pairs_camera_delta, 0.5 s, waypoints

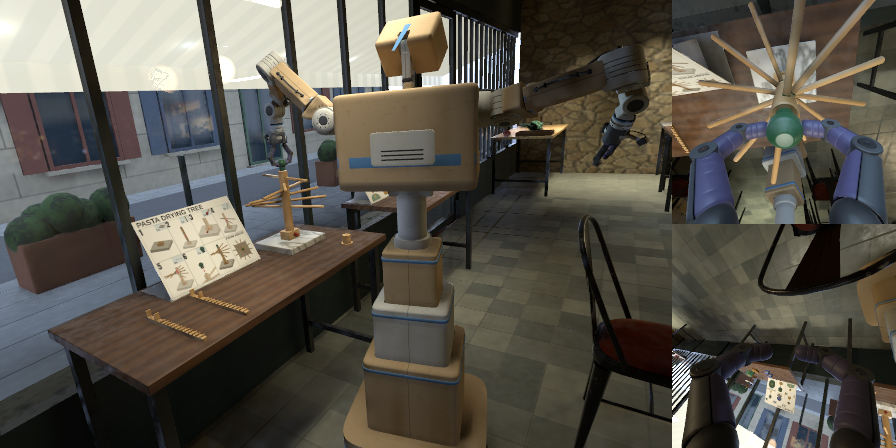R 878 -206 1329, 11 64 76, -78 53 -34, 23, tips 0 -20 130, 0 19 130. L -236 -249 1744, 9 96 27, 64 -26 72, 31, tips 0 25 129, 0 -23 130. Base. Camera 582, -8 -96 -28

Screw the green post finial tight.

R: position x=+0 y=+0 z=+0 grip=-1 thumb thumb_x=+0 thumb_y=-1 thumb_z=+0 index index_x=+0 index_y=+0 index_z=+0 | L: position x=+0 y=-1 z=+1 rotation rx=+5.5 ry=+61.4 rz=+17.6 grip=-15 thumb thumb_x=+0 thumb_y=-13 thumb_z=-7 index index_x=+0 index_y=+21 index_z=-12 | base forward=+0 left=+0 turn_left=+0.0
